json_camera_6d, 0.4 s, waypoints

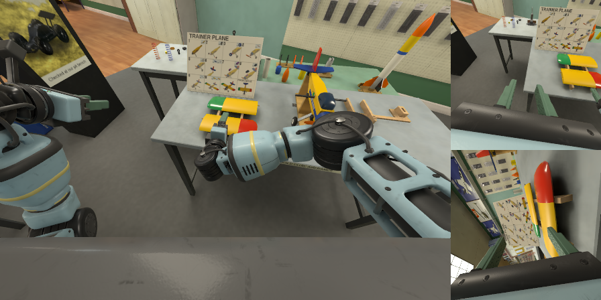R -2 -92 580, 20 -65 73, -5 74 67, 85. L -347 -127 399, 6 -33 94, 97 25 3, 39. Base. Head 0 53. Camera 523, 0 -60 -80
{"right": {"position": [-0.002, -0.092, 0.580], "rotation": [0.978, 0.171, -0.118, -0.049, 0.740, 0.671], "gripper": 0.085}, "left": {"position": [-0.347, -0.127, 0.399], "rotation": [0.246, -0.911, -0.330, 0.968, 0.251, 0.028], "gripper": 0.039}, "base": [0.000, 0.000, 0.000], "head": [0.001, 0.924]}

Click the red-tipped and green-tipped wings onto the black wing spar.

{"right": {"position": [0.005, -0.076, 0.617], "rotation": [0.978, 0.167, -0.122, -0.044, 0.744, 0.667], "gripper": 0.085}, "left": {"position": [-0.347, -0.127, 0.399], "rotation": [0.245, -0.911, -0.330, 0.968, 0.251, 0.027], "gripper": 0.039}, "base": [0.000, 0.000, 0.000], "head": [0.001, 0.924]}
